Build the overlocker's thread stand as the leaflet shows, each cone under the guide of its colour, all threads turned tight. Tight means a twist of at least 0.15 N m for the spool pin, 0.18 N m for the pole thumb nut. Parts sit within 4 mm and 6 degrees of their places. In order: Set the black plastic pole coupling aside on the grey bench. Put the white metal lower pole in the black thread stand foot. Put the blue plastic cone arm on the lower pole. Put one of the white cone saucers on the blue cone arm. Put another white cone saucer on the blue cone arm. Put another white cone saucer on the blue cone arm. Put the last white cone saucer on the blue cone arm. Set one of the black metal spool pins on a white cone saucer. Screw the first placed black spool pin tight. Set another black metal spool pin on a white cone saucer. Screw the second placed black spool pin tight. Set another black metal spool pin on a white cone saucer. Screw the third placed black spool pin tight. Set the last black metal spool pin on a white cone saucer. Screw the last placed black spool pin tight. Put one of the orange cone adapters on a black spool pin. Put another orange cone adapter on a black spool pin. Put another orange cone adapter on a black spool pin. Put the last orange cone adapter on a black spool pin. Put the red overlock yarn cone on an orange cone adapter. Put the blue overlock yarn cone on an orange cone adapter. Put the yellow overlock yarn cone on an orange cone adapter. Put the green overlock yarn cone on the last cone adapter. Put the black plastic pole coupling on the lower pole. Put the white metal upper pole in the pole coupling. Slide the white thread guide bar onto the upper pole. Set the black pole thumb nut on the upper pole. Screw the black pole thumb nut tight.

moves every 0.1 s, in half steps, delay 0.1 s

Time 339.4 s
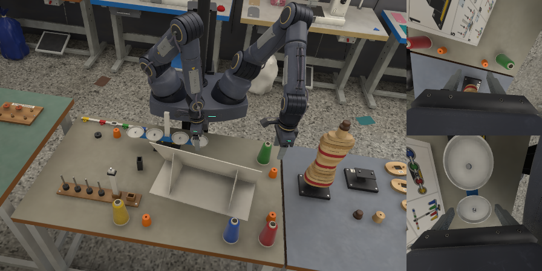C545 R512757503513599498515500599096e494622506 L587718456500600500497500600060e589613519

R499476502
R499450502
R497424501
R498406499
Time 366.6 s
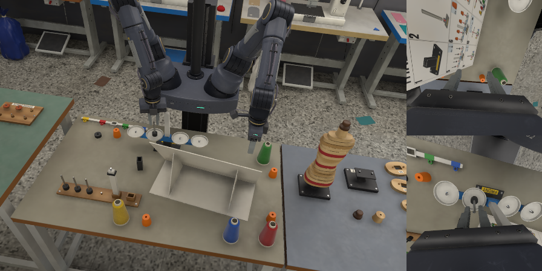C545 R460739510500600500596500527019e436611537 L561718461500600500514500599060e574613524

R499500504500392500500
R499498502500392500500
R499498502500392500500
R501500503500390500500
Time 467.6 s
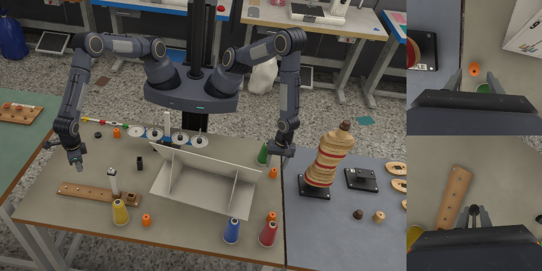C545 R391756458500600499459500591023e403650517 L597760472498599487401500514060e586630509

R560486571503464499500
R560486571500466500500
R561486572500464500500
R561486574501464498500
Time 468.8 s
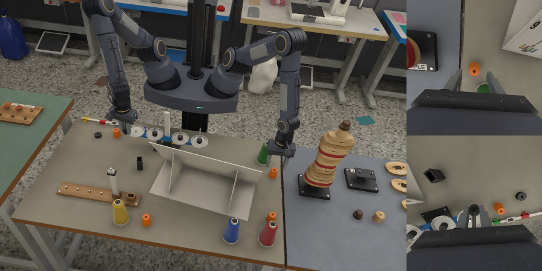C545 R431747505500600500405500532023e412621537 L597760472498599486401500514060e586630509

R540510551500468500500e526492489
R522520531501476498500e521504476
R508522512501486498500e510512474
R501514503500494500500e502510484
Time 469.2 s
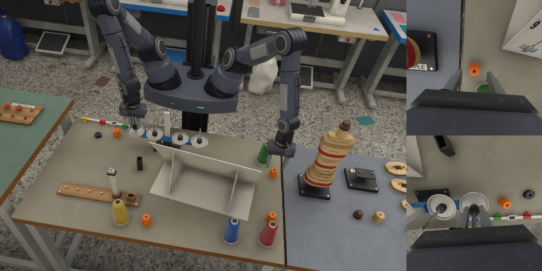C545 R438750513500600500401500512023e417619536 L597760472498599486401500514060e586630509

hold
hold
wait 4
R497500501
hold
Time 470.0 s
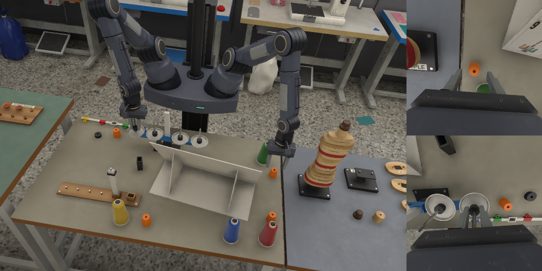C545 R438751513500600500401500510023e418620534 L597760472498599486401500514060e586630509

hold
hold
R501500503
R502504505
R501506507
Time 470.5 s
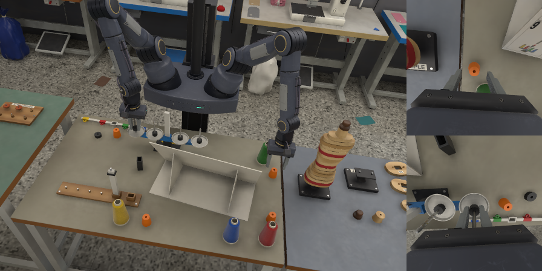C545 R438752513500600500401500510023e418620534 L597760472498599486401500514060e586630509

R500506504
R499508504
R499510502
R499510502
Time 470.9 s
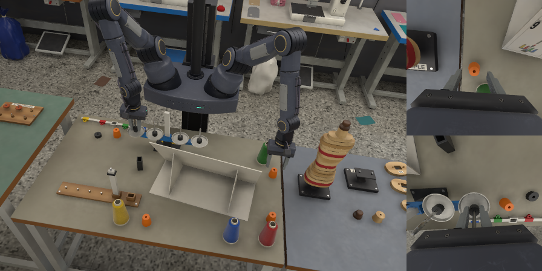C545 R438754514500600500401500510023e419621532 L597760472498599486401500514060e586630509

R499508502
hold
hold
R499498502500524500500
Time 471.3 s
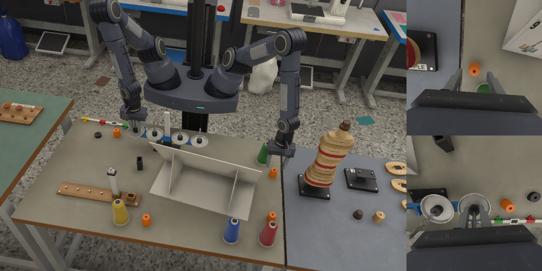C545 R438755514500600500401500510023e420622530 L597760472498599486401500514060e586630509

R499498502500552500500
R500500500500580500500
R502500501500600500500
R501498503500606500500
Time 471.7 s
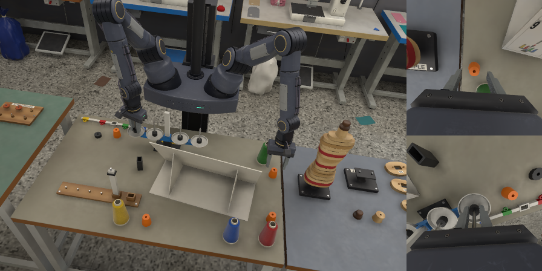C545 R438755514500600500415500553023e423621529 L597760472498599486401500514060e586630509

R499500502500608500500
R499500502500608500500
R499500502500610500500
R499500502502610501500
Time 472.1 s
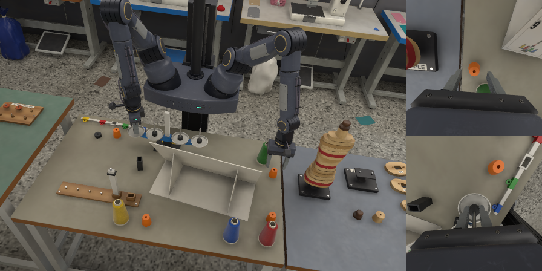C545 R438755514500600500483500598023e430620527 L597760472498599486401500514060e586630509

R499498502500608500500
R499498502500610500500
R499500502500608500500
R499500502500608500500
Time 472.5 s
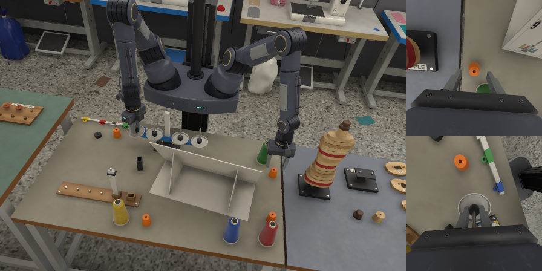C545 R438755514500600500562500579023e436619526 L597760472498599486401500514060e586630509

R500500500500608500500
R500500500500608500500
R499498502500610500500
R499500502500608500500
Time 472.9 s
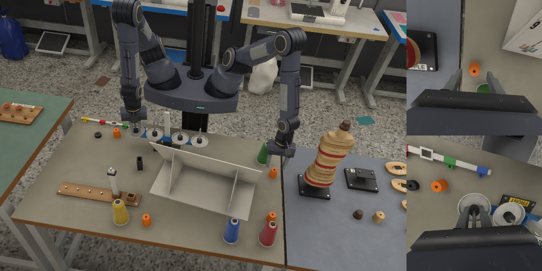C545 R438755513500600500600500508023e440619525 L597760472498599486401500514060e586630509

R499500502500608500500
R497498501500610500500
R499500502500610500500
R499500502500610500500e527504492
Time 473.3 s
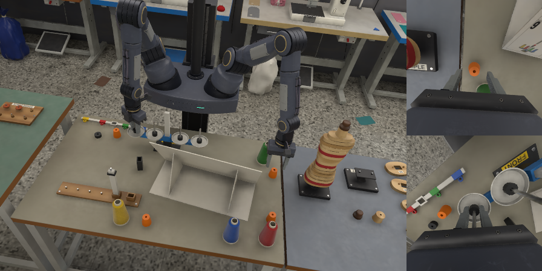C545 R438755513499600500572501431023e444619524 L597760472498599486401500514060e586630509

R499500502500606500500
R500500500500610500500e535506493
R499500502498610499500
R499498502500608500500e544508492
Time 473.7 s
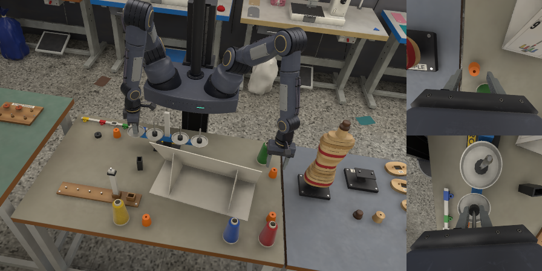C545 R438755513500600500498500400023e451620522 L597760472498599486401500514060e586630509

R499498502500608500500
R498500499499608502500
R499500502500608500500
R499500502500608500500
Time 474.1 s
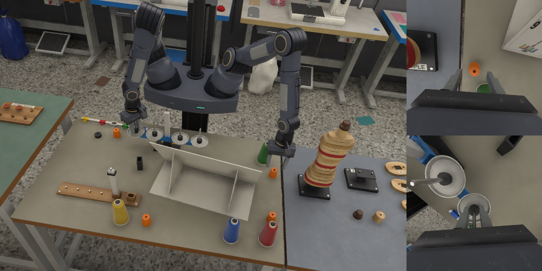C545 R438755513500600500425500434023e460622521 L597760472498599486401500514060e586630509

R499500502499606502500
R497500501499586502500e543518494
R499500502500566500513
R499500502500536500500
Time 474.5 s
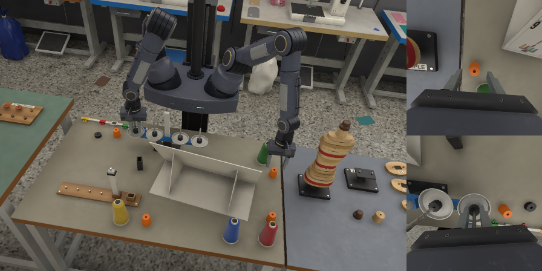C545 R438755513500600500400500499023e470626519 L597760472498599486401500514060e586630509

hold
hold
hold
hold
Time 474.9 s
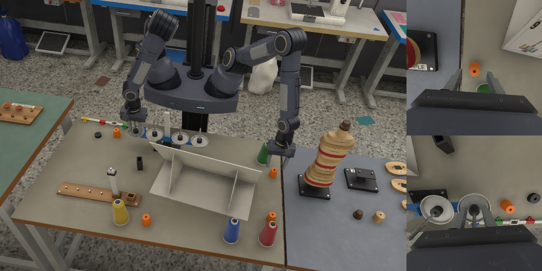C545 R438755513500600500400500510036e472627519 L597760472498599486401500514060e586630509

R497500503500496500500
R497500503500476500500
R499498502500450500500
R499498502500422500500e473488504
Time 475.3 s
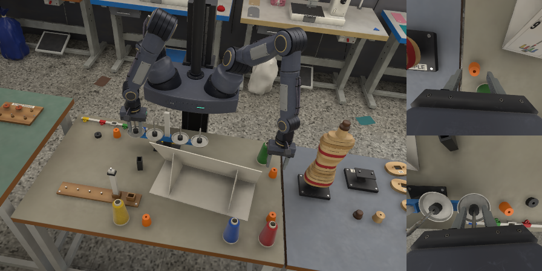C545 R438756513500600500400500497036e471626519 L597760472498599487401500514060e586630509

R499500502500400500500
R499500502500392500500
R499500502501392498500e452486507
R499498504501390498500
